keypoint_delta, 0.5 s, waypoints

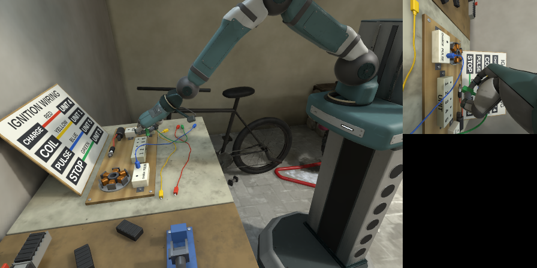R -223 378 742, -42 77 47, -77 -4 -63, 2, tips 19 34 107, 18 58 108, 7 45 63. Base. Camera 1327, -2 47 88, 100 5 0

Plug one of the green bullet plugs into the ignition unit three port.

R460554533458454522467454526t501519488i504483488m500499501 B500500500
